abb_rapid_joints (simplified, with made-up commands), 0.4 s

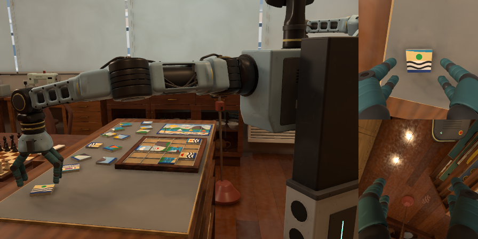R joints -6 120 14 100 -59 92 105, 412 -410 266, 0 0 -100, 0 100 0, 112, tips 19 -66 131, 19 66 131, -19 66 131, -19 -66 131. L joints 75 104 -90 64 -80 79 -147, 243 726 54, 0 0 -100, -29 -96 0, 76, tips 19 46 131, 19 -46 131, -19 -46 131, -19 47 131. Torso joints 703. Base. Camera -648 709 397, 88 -41 -22, -43 -90 -2
T_ROB_R: MoveAbsJ [-5.7,120.5,14.3,99.5,-58.8,91.8,105.4], v10, fine, tool0;
T_ROB_R: g_MoveTo 111.7;
T_ROB_R: Set_thumb [18.6,-65.8,131.2];
T_ROB_R: Set_index [18.6,65.7,131.2];
T_ROB_R: Set_middle [-18.6,65.7,131.2];
T_ROB_R: Set_ring [-18.6,-65.7,131.2];
T_ROB_L: MoveAbsJ [74.9,103.6,-89.9,63.7,-80.2,78.6,-147.5], v10, fine, tool0;
T_ROB_L: g_MoveTo 76.1;
T_ROB_L: Set_thumb [18.6,46.3,131.0];
T_ROB_L: Set_index [18.6,-46.1,130.9];
T_ROB_L: Set_middle [-18.6,-46.1,130.8];
T_ROB_L: Set_ring [-18.6,46.6,130.8];
Set_torso [702.7];
Set_base [0.0,0.0,0.0];

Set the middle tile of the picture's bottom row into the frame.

T_ROB_L: MoveAbsJ [74.1,102.8,-92.1,63.8,-78.8,75.9,-147.1], v30, fine, tool0;
T_ROB_L: g_MoveTo 65.9;
T_ROB_L: Set_thumb [18.6,41.3,131.0];
T_ROB_L: Set_index [18.6,-41.1,130.9];
T_ROB_L: Set_middle [-18.6,-40.6,130.8];
T_ROB_L: Set_ring [-18.6,40.6,130.8];
Set_base [0.1,0.0,0.0];
